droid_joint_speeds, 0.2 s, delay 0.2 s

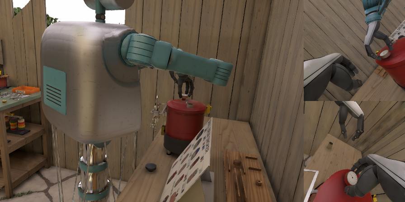R joints 77 33 -81 112 42 -87 76, 484 -99 1094, 0 -2 -100, 100 3 0, 48, tips 13 15 124, 24 77 125, 4 78 125. L joints 58 10 -30 59 86 -67 -58, 593 11 1134, 13 -48 -87, -22 84 -50, 21, tips 15 -29 125, 21 -64 125, 4 -65 125. Torso joints 439. Base. Camera -530 -832 1401, 70 66 -27, 70 -71 6

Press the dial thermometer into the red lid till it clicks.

[0.11, 0.00, 0.07, 0.02, 0.14, -0.09, -0.04, 0.46, -0.001, 0.008, -0.003, 0.001, -0.005, 0.000, 0.000, 0.000, 0.000, 0.00, 0.00, 0.00, 0.00, 0.00, 0.00, 0.00, 0.78, 0.000, 0.000, 0.000, 0.000, 0.000, 0.000, 0.000, 0.000, 0.000, -0.001, 0.000, 0.000, 0.00]
